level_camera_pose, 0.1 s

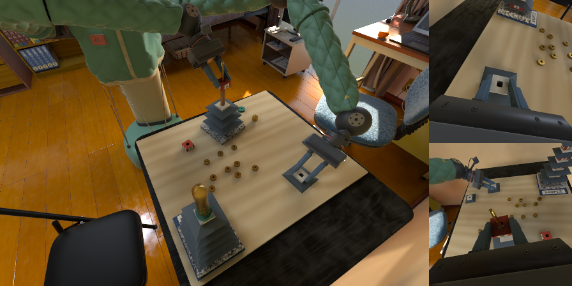R 12 351 549, 49 67 -55, -75 0 -66, 37. L 261 544 316, -61 66 -43, -57 0 82, 35. Camera 1319, -3 77 64, 100 4 0
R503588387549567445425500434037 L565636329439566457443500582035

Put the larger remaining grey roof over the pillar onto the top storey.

R503594387549567445425500434032 L565636329439567457443500582030
